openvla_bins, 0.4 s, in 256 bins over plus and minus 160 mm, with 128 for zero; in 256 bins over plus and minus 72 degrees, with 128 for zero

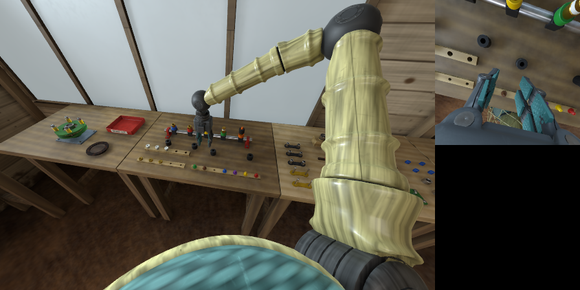R -66 -20 803, 0 72 69, 98 13 -13, 44. Head -22 43. Camera 666, 0 -73 -69

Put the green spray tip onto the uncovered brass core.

93 185 117 128 128 128 100 128 128
